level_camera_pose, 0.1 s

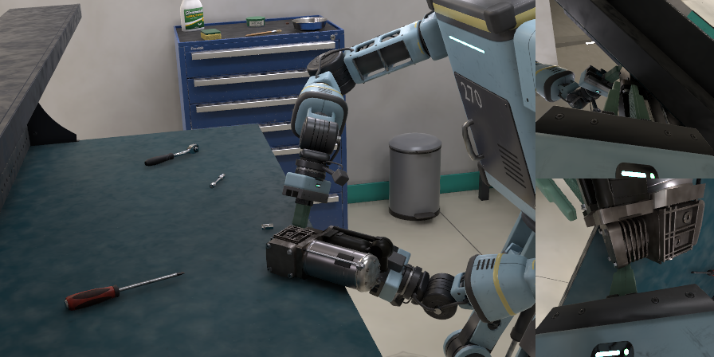R 27 659 1464, -26 91 -33, -52 -42 -74, 0. L 125 692 1429, -88 -37 28, -39 25 -89, 17. Base. Camera 697, -2 34 94, 100 5 0
R507665616474591467448458426000 L531673607412463528461525411017 B500500500

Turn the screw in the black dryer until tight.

L531672607412462527454561436019
